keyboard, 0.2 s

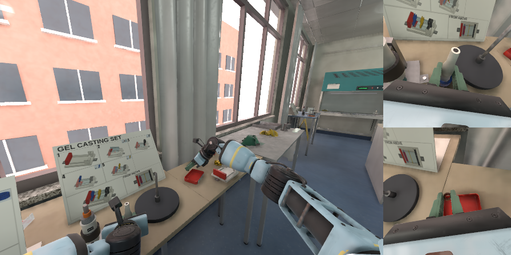R -17 387 679, -66 71 24, 34 0 94, 18. L -218 415 386, -36 46 81, 91 0 40, 24. Base. Camera 1330, 0 24 97, 100 0 0

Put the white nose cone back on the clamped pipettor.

R> x18 L> a3 r30 s3 q3 x24
